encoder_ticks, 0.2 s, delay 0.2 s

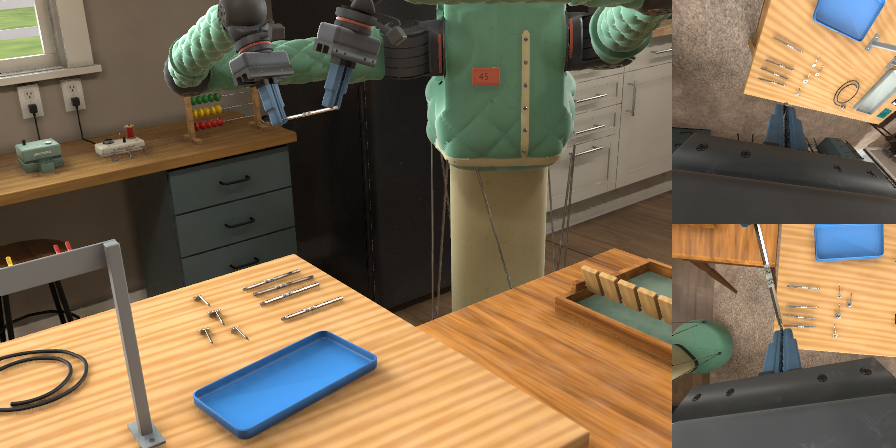R joints 81 77 -60 115 -81 84 -21, 690 -437 1099, 31 31 -90, 85 -52 11, 2. L joints 109 3 -90 83 100 -73 -45, 751 -325 1140, 19 -31 -93, 77 -54 33, 5. Torso joints 578. Camera 2005 -106 1402, -92 -17 -36, -15 99 -6
2964,2920,1367,3355,1131,3002,1809,2,3286,2080,1023,2989,3189,1217,1534,5,578

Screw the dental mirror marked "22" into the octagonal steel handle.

2971,2876,1350,3243,1323,3104,1772,0,3288,2124,1008,3086,3057,1344,1561,0,578
